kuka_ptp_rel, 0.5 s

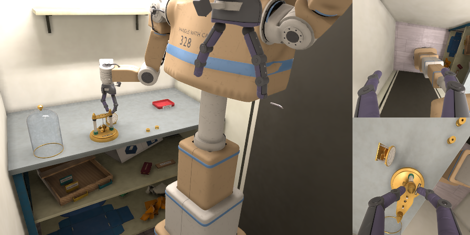R joints -2 15 46 86 69 -103 139, 138 -583 939, 0 0 -100, -27 96 0, 24, tips 0 -20 146, 0 20 147. L joints 149 37 -123 109 -84 44 -119, 332 308 1368, 0 0 -100, 0 -100 0, 126, tips 0 75 146, 0 -74 147. Torso joints 733. Base. Camera 706 600 1507, -59 -68 -43, -76 64 4

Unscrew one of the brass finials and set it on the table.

R: PTP_REL {A1 0.21, A2 -0.09, A3 0.02, A4 -0.30, A5 0.26, A6 0.28, A7 0.30}
R: GRIP(13.0)
R: SET_thumb({thumb_x 0.0, thumb_y 6.4, thumb_z 0.0})
R: SET_index({index_x 0.0, index_y -6.1, index_z 0.0})
